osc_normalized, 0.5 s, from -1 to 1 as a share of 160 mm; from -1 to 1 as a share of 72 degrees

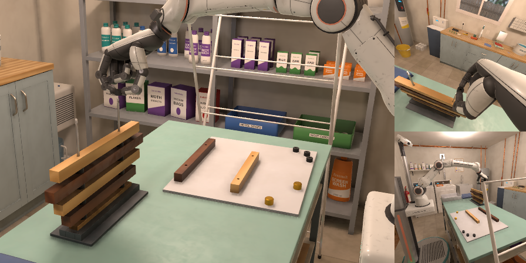R 843 -50 305, 2 34 -94, 100 -3 1, 6, tips 25 47 154, 25 85 156, 9 63 89, -15 61 79, -31 59 72. Base. Camera 221 1047 664, 32 -88 -34, -94 -35 2

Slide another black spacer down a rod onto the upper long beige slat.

[0.005, 0.033, -0.086, 0.000, 0.003, 0.001, 1.00, 0.000, 0.000, 0.000, 0.000, 0.000, 0.000, 0.000, 0.000, 0.000, 0.000, 0.000, 0.000, 0.000, 0.000, 0.000, 0.000, 0.000, 0.000]
